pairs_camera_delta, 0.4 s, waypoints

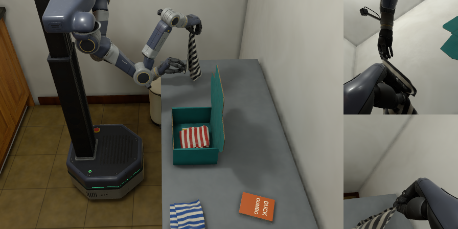R 106 -417 1764, 24 51 83, 65 -72 25, 0, tips 12 47 124, 23 49 125, 3 52 127, -12 49 120, -27 49 110. L 60 -247 1874, 99 15 -1, -10 72 69, 0, tips 14 -38 125, 21 -51 126, 4 -49 126, -13 -47 122, -28 -49 110. Base. Camera 2044, 0 -72 -69

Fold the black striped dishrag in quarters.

R: position x=+0 y=+1 z=+0 rotation rx=-0.1 ry=+0.0 rz=+0.0 grip=+1 thumb thumb_x=+5 thumb_y=+15 thumb_z=-7 index index_x=-3 index_y=-11 index_z=-4 middle middle_x=+1 middle_y=-8 middle_z=-4 ring ring_x=+0 ring_y=+0 ring_z=+0 little little_x=+0 little_y=+0 little_z=+0 | L: position x=-2 y=-2 z=+1 rotation rx=+0.0 ry=+0.5 rz=+1.6 thumb thumb_x=+3 thumb_y=-22 thumb_z=-8 index index_x=-1 index_y=+13 index_z=-6 middle middle_x=+0 middle_y=+6 middle_z=-3 ring ring_x=+0 ring_y=+0 ring_z=+0 little little_x=+0 little_y=+0 little_z=+0 | base forward=+0 left=+0 turn_left=+0.0
